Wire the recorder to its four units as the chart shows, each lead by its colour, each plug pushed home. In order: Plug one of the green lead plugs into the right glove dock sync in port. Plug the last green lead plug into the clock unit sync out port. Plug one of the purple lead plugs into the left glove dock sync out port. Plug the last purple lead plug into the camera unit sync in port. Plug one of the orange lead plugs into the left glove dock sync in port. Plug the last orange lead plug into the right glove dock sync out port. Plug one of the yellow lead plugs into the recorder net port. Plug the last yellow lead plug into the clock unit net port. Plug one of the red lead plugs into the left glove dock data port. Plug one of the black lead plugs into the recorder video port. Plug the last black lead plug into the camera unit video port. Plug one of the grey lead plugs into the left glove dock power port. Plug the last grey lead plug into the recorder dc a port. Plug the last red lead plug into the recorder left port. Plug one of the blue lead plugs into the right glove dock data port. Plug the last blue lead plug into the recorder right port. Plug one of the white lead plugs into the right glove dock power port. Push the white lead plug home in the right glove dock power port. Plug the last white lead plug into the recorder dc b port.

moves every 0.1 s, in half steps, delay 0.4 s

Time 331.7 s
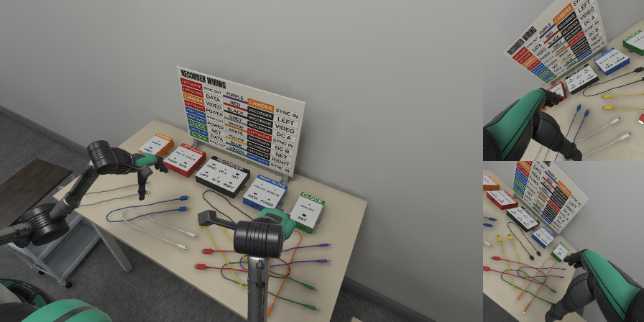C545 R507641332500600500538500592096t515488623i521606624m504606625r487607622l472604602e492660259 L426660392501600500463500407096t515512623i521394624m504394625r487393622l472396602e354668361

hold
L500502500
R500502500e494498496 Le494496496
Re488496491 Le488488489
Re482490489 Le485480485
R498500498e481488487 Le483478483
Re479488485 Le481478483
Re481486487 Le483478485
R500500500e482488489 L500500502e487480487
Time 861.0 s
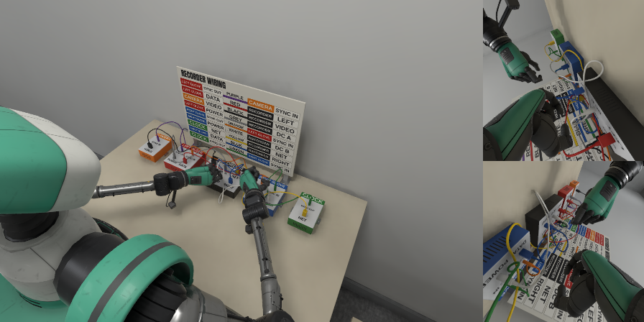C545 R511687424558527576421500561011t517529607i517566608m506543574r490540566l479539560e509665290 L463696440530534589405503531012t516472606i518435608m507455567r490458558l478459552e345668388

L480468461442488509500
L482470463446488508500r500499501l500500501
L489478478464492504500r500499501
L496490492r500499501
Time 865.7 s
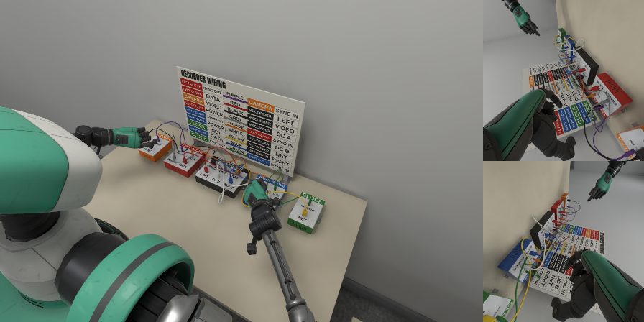C545 R514674395555550567423500564042t515508617i515586618m506544574r490540566l479539560e522640266 L399675461529550582406500534041t515492617i515414618m507456574r490460566l478461560e301615384

R500500500
hold
hold
hold
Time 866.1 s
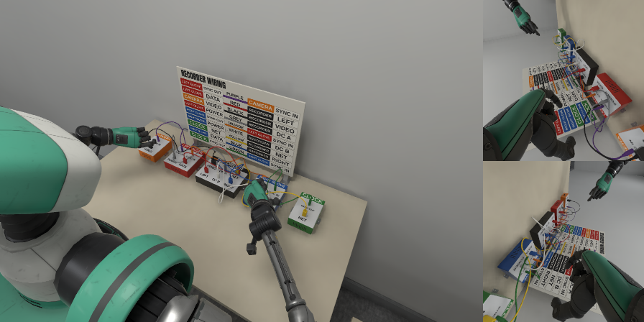C545 R514674394555550567423500564042t515508617i515586618m506544574r490540566l479539560e522640266 L398674460529550582406500533041t515492617i515414618m507456574r490460566l478461560e301614384

hold
hold
hold
hold
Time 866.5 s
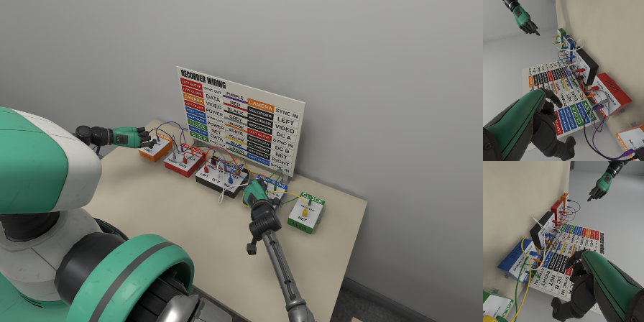C545 R514674394555550567423500564042t515508617i515586618m506544574r490540566l479539560e522640266 L398675460529550582406500533041t515492617i515414618m507456574r490460566l478461560e301614384

hold
hold
hold
hold
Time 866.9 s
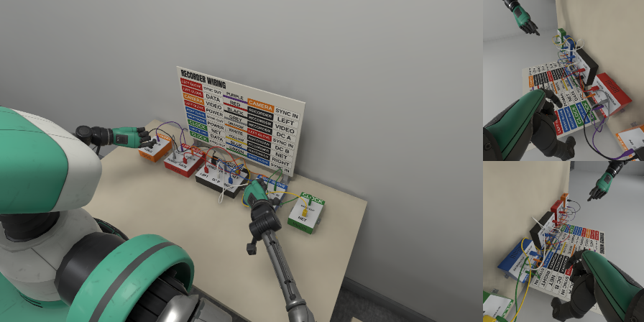C545 R514674394555550567423500564042t515508617i515586618m506544574r490540566l479539560e522640266 L398675460529550582406500533041t515492617i515414618m507456574r490460566l478461560e301614384

done
